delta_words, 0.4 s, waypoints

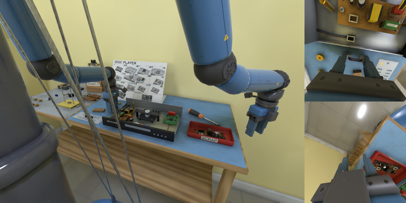R 439 364 481, 0 100 0, -95 0 -32, 46. L -241 414 764, 0 100 0, -35 0 -93, 50. Base. Camera 436, 0 43 90, 100 -1 0

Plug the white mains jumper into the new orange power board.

R right 0 L up 7 tipaway 0 close 10 B500500500
